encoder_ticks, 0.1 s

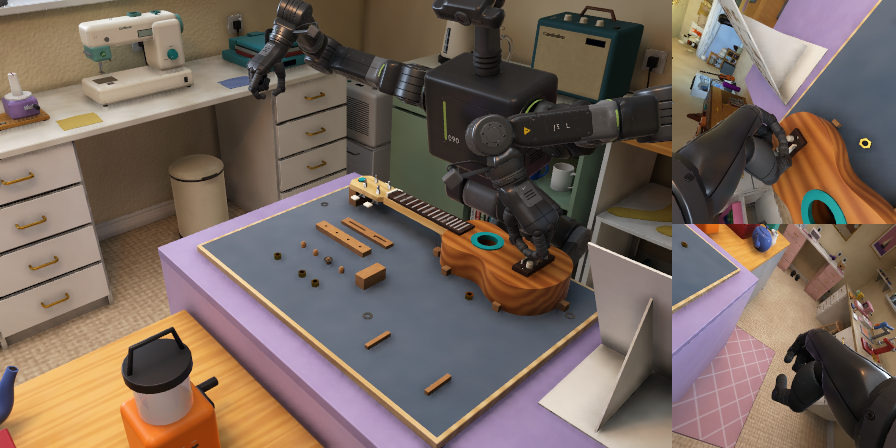R joints 121 82 -73 114 -91 92 -148, 424 -385 179, 0 0 -100, 100 0 0, 10, tips 18 29 107, 18 65 107, 6 44 74, -10 40 66, -22 39 59. L joints 150 54 -134 105 92 -111 114, 425 403 99, -23 -2 -97, -11 -99 4, 0, tips 18 -41 106, 20 -51 107, 6 -45 64, -10 -43 56, -22 -41 51. Torso joints 166. Base. Camera 1245 870 686, -55 -66 -51, -77 64 -1
3428,2976,1219,3347,1008,3095,364,10,18,29,107,18,65,107,6,44,74,-10,40,66,-22,39,59,3753,2662,528,3241,3090,786,3349,0,18,-41,106,20,-51,107,6,-45,64,-10,-43,56,-22,-41,51,166,0,0,2048

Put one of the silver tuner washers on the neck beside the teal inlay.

3427,2976,1218,3347,1007,3094,364,11,18,29,106,17,65,107,6,44,73,-10,40,66,-21,39,59,3727,2616,570,3284,3040,887,3240,2,18,-30,108,18,-63,108,6,-44,72,-10,-40,63,-21,-39,58,166,0,0,2048
